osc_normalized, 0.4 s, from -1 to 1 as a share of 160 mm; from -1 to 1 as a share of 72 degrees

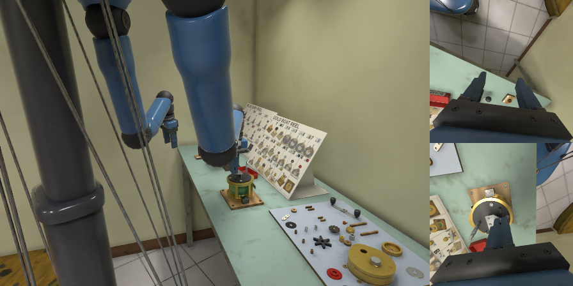R 449 108 131, 1 2 -100, -92 38 0, 3. L 390 504 163, 11 10 -99, 2 99 10, 64. Base. Camera -166 -581 527, 58 76 -30, 79 -61 -3

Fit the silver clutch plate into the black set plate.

[-0.002, 0.003, -0.058, 0.000, 0.000, 0.000, 1.00, 0.000, 0.000, 0.000, 0.000, 0.000, 0.000, -0.37, 0.000, 0.000, 0.000]
